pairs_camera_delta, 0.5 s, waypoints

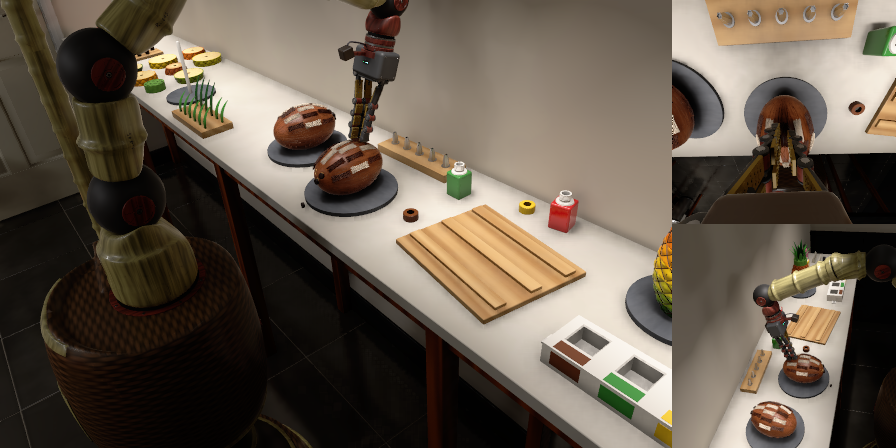R 57 -204 1237, -17 89 41, 57 43 -70, 11. Base. Camera 1510, -11 -83 -55

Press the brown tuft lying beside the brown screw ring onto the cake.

position x=+0 y=+6 z=+2 rotation rx=+0.0 ry=+0.0 rz=-0.2 grip=-2 | base forward=+0 left=+1 turn_left=+0.0
